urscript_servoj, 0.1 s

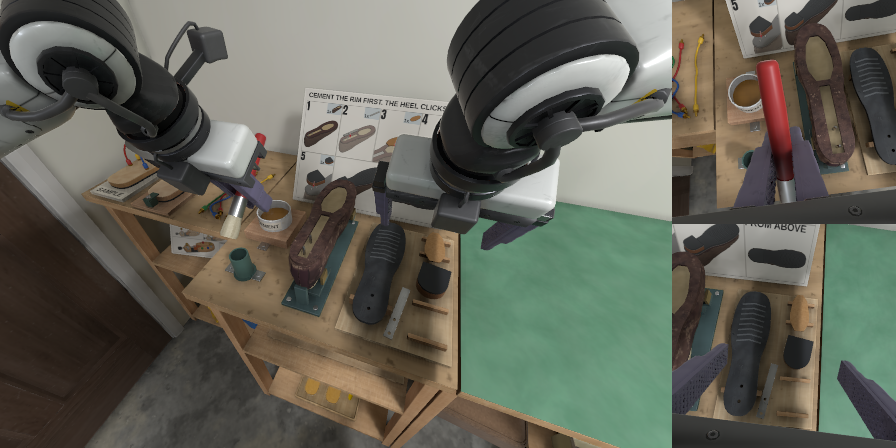R joints 118 38 -92 130 -90 102 115, 405 -174 1028, 45 -22 -87, -44 -90 0, 128. L joints 88 35 -64 116 -105 95 51, 488 83 1030, 46 -21 -86, -42 -91 0, 16. Torso joints 309. Base. Head -6 43. Camera 152 -8 1283, 73 -7 -68, -10 -100 0
servoj([2.0601, 0.6633, -1.6021, 2.2644, -1.5714, 1.7728, 2.0060]) # right
rq_move(0) # right
servoj([1.5374, 0.6183, -1.1172, 2.0219, -1.8366, 1.6592, 0.8930]) # left
rq_move(224) # left
set_torso([0.309])
set_base([0.000, 0.000, 0.0000])
set_head([-0.0989, 0.7501])

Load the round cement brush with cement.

servoj([1.4842, 0.7121, -1.1124, 1.9970, -1.8547, 1.6002, 0.7778]) # left
rq_move(255) # left
